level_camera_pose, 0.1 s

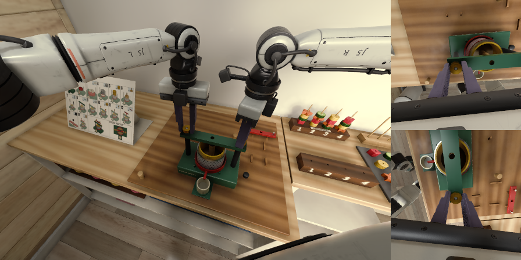R 146 338 293, 0 100 0, 53 0 85, 27. L -29 339 349, 0 100 0, 97 0 -24, 29. Base. Head -14 45. Camera 550, 0 71 71, 100 0 0
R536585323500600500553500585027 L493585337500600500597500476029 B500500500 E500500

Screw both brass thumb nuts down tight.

R536585323500600500587500549016 L493585337500600500574500432016 E501500
